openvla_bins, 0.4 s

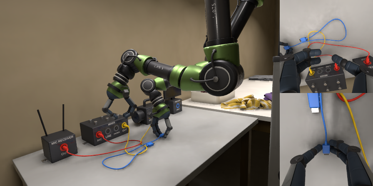R 105 198 930, 5 98 20, -72 -10 68, 17, tips 0 -19 146, 12 15 146, -12 16 147. L -76 104 775, 8 98 18, -92 14 -37, 24, tips 0 21 130, 12 -20 130, -12 -20 131. Base. Camera 385, -7 -98 -18

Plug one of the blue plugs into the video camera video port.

128 128 128 128 128 128 10 128 136 125 128 125 127 128 124 126 128 128 128 128 128 128 49 128 128 128 128 128 128 128 128 128 128 128 128
